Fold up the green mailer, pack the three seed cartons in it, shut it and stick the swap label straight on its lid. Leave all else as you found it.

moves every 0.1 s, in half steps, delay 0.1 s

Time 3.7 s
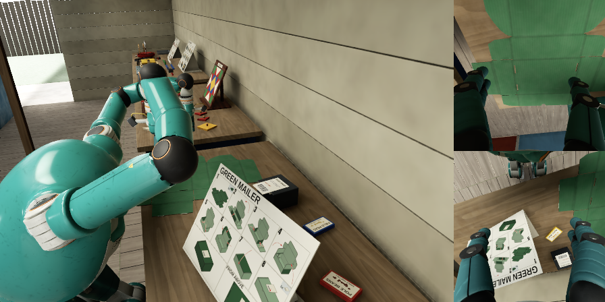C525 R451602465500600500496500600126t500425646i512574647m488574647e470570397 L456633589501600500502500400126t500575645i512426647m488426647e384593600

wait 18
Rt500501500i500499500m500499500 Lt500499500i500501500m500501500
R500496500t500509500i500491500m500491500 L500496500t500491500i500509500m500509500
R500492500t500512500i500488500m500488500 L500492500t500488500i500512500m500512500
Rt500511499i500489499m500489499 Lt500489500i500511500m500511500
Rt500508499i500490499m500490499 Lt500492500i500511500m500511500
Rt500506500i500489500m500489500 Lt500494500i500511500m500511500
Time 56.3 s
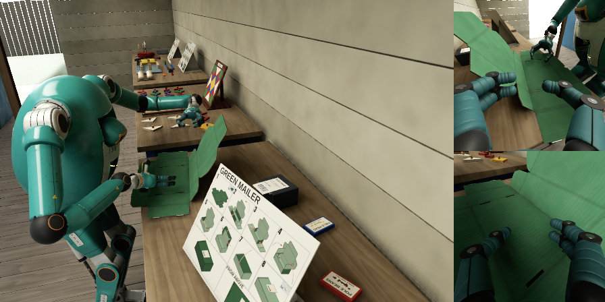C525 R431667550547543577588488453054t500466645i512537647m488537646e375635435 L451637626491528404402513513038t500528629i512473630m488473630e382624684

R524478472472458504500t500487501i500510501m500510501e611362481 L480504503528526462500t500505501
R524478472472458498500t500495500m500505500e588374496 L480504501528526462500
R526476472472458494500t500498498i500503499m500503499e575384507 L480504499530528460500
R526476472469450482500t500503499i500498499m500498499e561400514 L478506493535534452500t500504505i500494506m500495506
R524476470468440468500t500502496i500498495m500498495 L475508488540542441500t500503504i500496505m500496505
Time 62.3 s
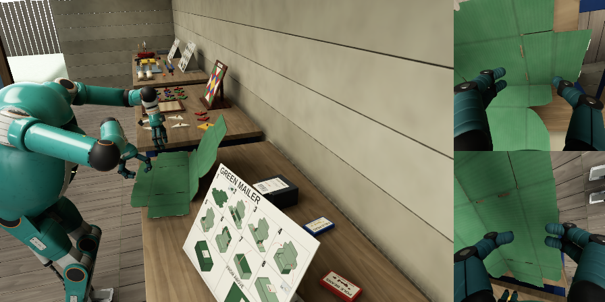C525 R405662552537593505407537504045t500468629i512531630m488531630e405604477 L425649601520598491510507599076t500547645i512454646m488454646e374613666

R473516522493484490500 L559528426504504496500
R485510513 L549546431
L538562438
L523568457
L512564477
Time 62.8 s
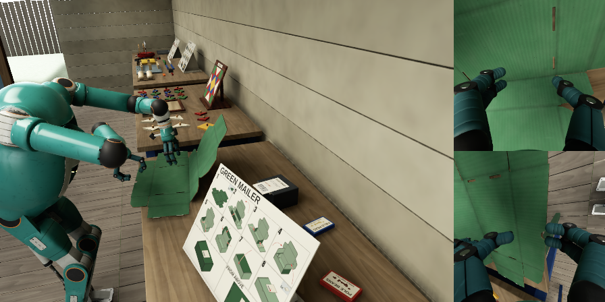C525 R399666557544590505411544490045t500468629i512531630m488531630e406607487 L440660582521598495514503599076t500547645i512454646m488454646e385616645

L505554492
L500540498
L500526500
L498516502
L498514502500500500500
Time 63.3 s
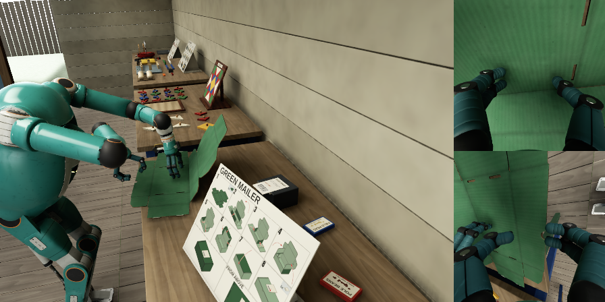C525 R399666557544590505411544490045t500468629i512531630m488531630e406607486 L442672579521598494514503599076t500547645i512454646m488454646e384621642

L500518502
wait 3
Li500499502
hold
R504498500 Lt500500501
hold
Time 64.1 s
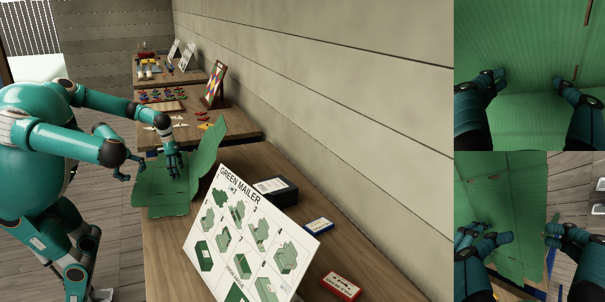C525 R399666557544590505411544490045t500468629i512531630m488531630e406607486 L442672579521597493514504599076t500547645i512455646m488454646e384622642

hold
hold
R502534502 Li500498502
R502566504 L500516502
R504570502
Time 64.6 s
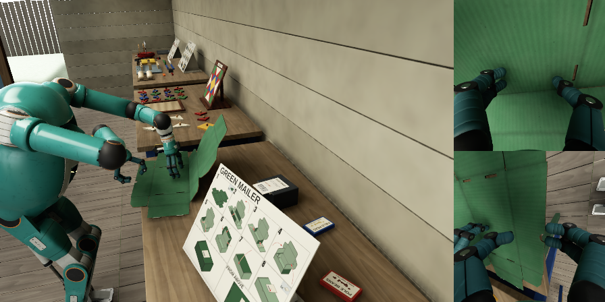C525 R399671557544590505411544490045t500468629i512531630m488531630e406608486 L442672579521597493514504599076t500547646i512455647m488454646e384622642

R508554501
R504530500
R504510500 Li500497501
R512502501
R522500501 Lt500499500
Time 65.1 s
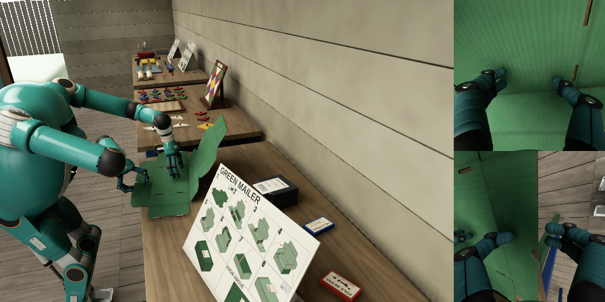C525 R400680558544590505411544490045t500468629i512531630m488531630e404615486 L442672579521597493514504599076t500547646i512455647m488454646e384622642

R526498504 Lt500499499
R524496504 Li500496500
R516486501
R508472501t500502500 Li500496501
R506462500500500496500t500504500i500498500m500498500
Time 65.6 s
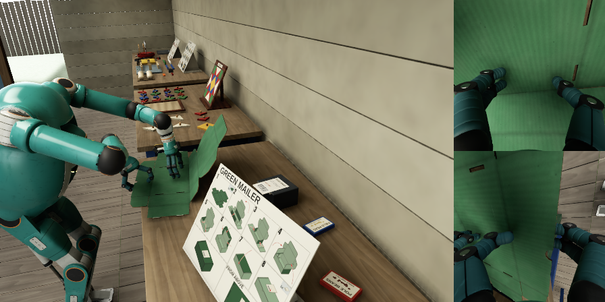C525 R405678558544590505411544490045t500468629i512531630m488531630e404613485 L442672579521597493514505599076t500547645i512454646m488454646e384622642

R508458501501500492500t500506499i500496499m500496499
R514454501501500486500t500510496i500491497m500491497
R522452503501500478500t500509496i500490496m500490496 L498516502
R530456504502500470500t500510495i500487495m500487495 Lt500501500
R536462504504500466500t500506498
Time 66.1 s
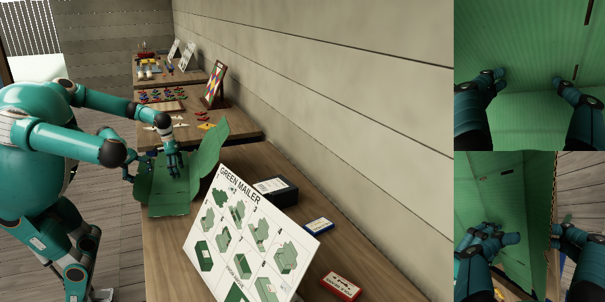C525 R408667558555583506417556490030t500480626i512527629m488527629e406607486 L442672579521597492514505599076t500547645i512454646m488454646e384622642

R542470505504500464500t500504499
R546478505504500462500t500501501i500495499m500495499
R548488505504500462500
R546500505502500464500t500498501i500499500m500499500
R544510505502502466500t500503500i500494500m500494500e501510520 Lt500500501
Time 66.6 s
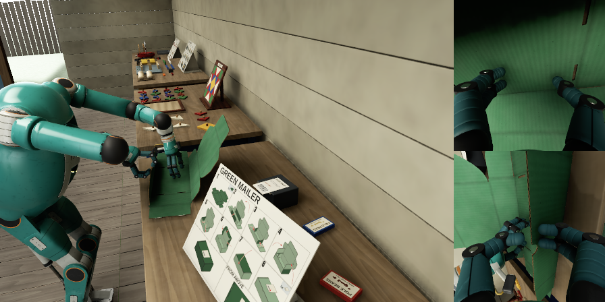C525 R419660560580560509441580493019t500484625i512520627m488521627e407605490 L442672579522597492514505599077t500547645i512453647m488454646e384622642

R538516502504500470500t500503500
R534518502504500476500t500504500i500495500m500494500
R526520502501502484500t500505499i500495500m500495500 Li500498501
R518516499501502492500t500505499i500495500m500495500
R510508499500500496500t500505499i500495500m500494500
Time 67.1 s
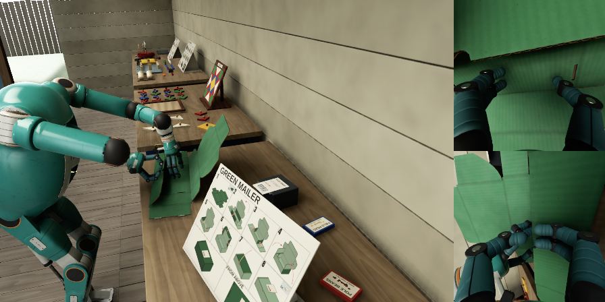C525 R427663561590542510459591495007t500489625i512513627m488514627e406609493 L442672579522597493513504599076t500547646i512453647m488454646e384622642

R510506499t500505499i500495499m500494500
Rt500493505i500503504m500503504
Rt500492505i500506505m500506505 Li500498501
Ri500507505m500507505
Ri500506504m500507504
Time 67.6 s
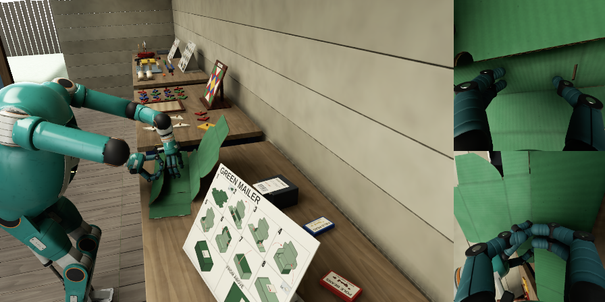C525 R427663561591541510459591496007t500486629i512511629m488511629e406609493 L442672579522597493513504599076t500547646i512453647m488454646e384622642

Ri500506503m500506504
Ri500506503m500506504
Ri500506503m500506503 Li500499500
Rm500506503 Lt500500499
Rm500507503
R506510498498500500500t500498500i500508502m500509503
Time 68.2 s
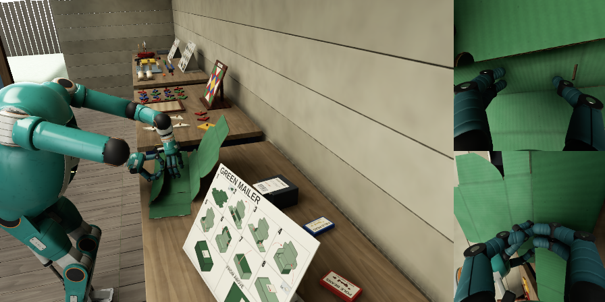C525 R427662561591541510459591496010t500485629i512513631m488513631e406609493 L442672579522597493513504599077t500547645i512453646m488454646e384622642

R500502498497500510500i500509502 Li500499501
R492494497496502524500t500497500i500510502m500511502
R478486497496502538500t500497500i500509501m500510501
R462484496495500550500t500496500i500507500m500508500 Lt500499501
R462490496494500558500t500495500i500504499m500508500
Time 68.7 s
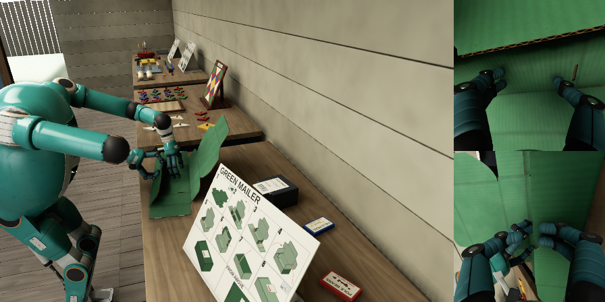C525 R425661560582556508444583494023t500482629i512522633m488521632e407605491 L442672579522597493513505599077t500547645i512453646m488454646e384622642

R468498496494500562500i500498498m500505499
R482508497496500566500t500498500i500496498m500502499 Li500500502
R492512499498498566500m500496499
R498510500502498564500i500497499m500494499
R500506498504498560500
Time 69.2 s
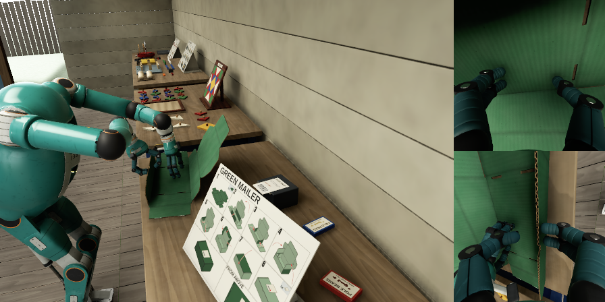C525 R417662559539592505409539490031t500477629i512523631m488527631e407598483 L442672579522597493514504599076t500547646i512454647m488454646e384622642

R498502498505498550500
R494502500506498538500t500502500m500496500
R496508500511498523500t500502499i500497499m500497499
R500516500513500509500t500507496i500493497m500494497
R500520498512502501500t500511494i500490496m500490495
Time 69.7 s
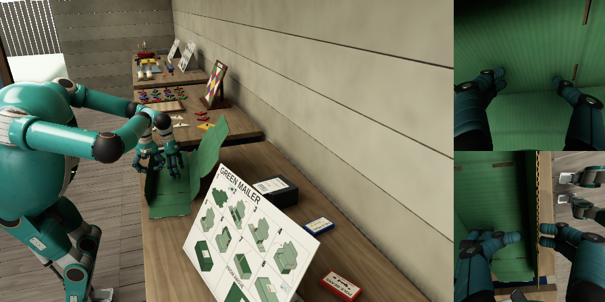C525 R415663559499599510401500488025t500478629i512521630m488521631e406599478 L442672579522597492514505599076t500547646i512454647m488454646e384622642

R502520500508500499500t500511495i500490496m500490496 Li500500501
R502512500504500500500m500493497 Li500499500
R502506500502500500500i500495498m500496498 Li500499500
Rt500507498i500492498m500492498 Li500499500
Rt500507498i500492498m500492498 Li500500501
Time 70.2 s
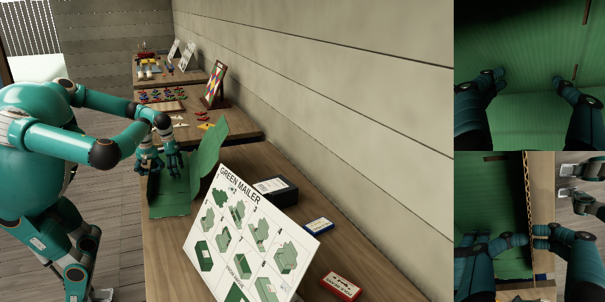C525 R414667559498599517401500489003t500491623i512510626m488511626e404603475 L442672579522597493514504599076t500547646i512454647m488454646e384622642

Rt500508498i500492499m500492499
Rt500509496i500490497m500491497
Rm500490496
Rt500510494i500489495m500489495
Rt500511494
Ri500489495
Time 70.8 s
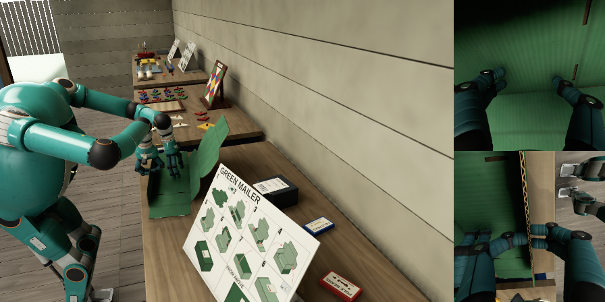C525 R414666559499599517401501488000t500492625i512508628m488508628e404602475 L442672579522597493514504599076t500547646i512454647m488454646e384622642

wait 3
Li500501500
hold
hold
R502508496
R504510494 Li500501501
R505510490500498502500
R507510488 L496512504t500501500
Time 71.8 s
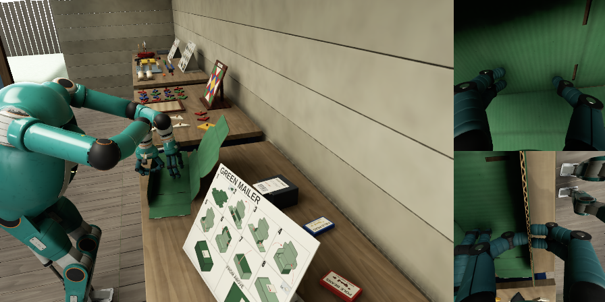C525 R415666559499598517401501488000t500492626i512508628m488508628e404602475 L442672579522597493513504599076t500547646i512454646m488454646e384622642

R505512488498500500500 L496494504t500501500
L495474508m500501500
R502510494t500512493i500487493m500488494 L496460530498500500500t500493500i500506500m500506500
L488462559494498502500t500485499i500511499m500512500
L479466581492496503500t500498499i500502497m500503497
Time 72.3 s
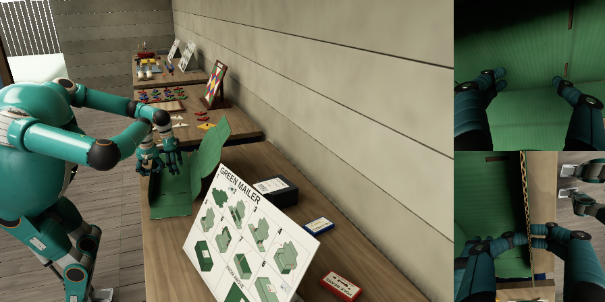C525 R415666558498598517401501487000t500492626i512508629m488508628e404602474 L441668580521597493514504599076t500547646i512454647m488454646e384620645

L468466588490494503500t500501500i500500499m500500499
L458470587488492505500t500493498i500505499m500505499
L447480583487490509500t500499493i500503493m500502493
L433490574487486515500i500502493
L422496563489484519500t500502493i500500493m500499493
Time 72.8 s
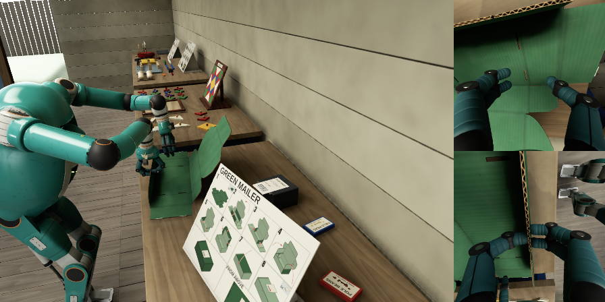C525 R415666558498598517401501487000t500492626i512508629m488508629e404602474 L431658605519597484507514599054t500536643i512464643m488464643e371617667

L412498552488482523500t500499495i500502493m500502493
L409502544490484523500t500496494i500503493m500504493
L407510540493488518500t500499498i500504495m500504495
L411520536495492512500t500499497i500503497m500503497
L430538528t500499497m500502499
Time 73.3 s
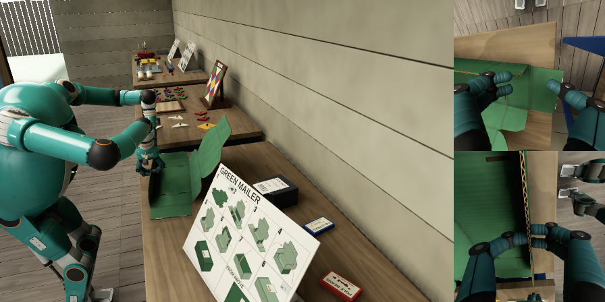C525 R415666558498598517401501487000t500492626i512508629m488508629e404602474 L407658619505597477490524597050t500535633i512467632m488468632e352615684

L451550517t500497497
L475536508t500498501i500502500m500502500
Lt500496501i500505499m500504499
L502502500t500500501i500501500m500501500
Lt500499498i500499500m500499500
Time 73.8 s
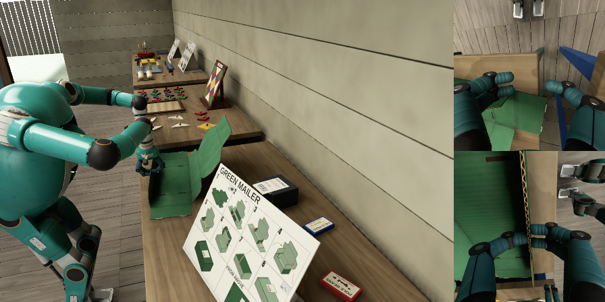C525 R415666558498598517401501487000t500492626i512508629m488508629e404602474 L395666623503597476488524596044t500532631i512471630m488471630e340616689

hold
hold
L502502500
L504502500
hold
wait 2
